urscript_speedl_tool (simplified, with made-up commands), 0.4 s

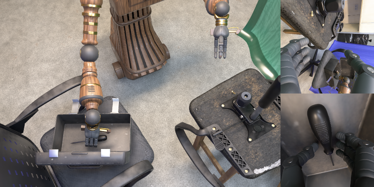R -334 1503 486, -19 97 -16, 0 -16 -99, 39, tips 0 -29 145, 23 27 146, 0 27 147, -23 27 146. L 355 1256 848, -4 51 -86, -21 -85 -49, 79, tips 0 49 145, 23 -48 146, 0 -48 147, -23 -48 147. Camera 2043, -4 89 45, 100 5 0

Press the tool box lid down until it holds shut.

right: speedl(in_tool([-0.008, 0.002, -0.019, 0.00, 0.00, 0.00]), a=5)
right: rq_move(174)
right: set_thumb([0.000, 0.000, 0.000])
right: set_index([0.000, 0.000, 0.000])
right: set_middle([0.000, 0.000, 0.000])
right: set_ring([0.000, 0.000, 0.000])
left: speedl(in_tool([-0.001, 0.001, 0.002, 0.00, 0.00, 0.00]), a=5)
left: rq_move(93)
left: set_thumb([0.000, 0.000, 0.000])
left: set_index([0.000, 0.000, 0.000])
left: set_middle([0.000, 0.000, 0.000])
left: set_ring([0.000, 0.000, 0.000])
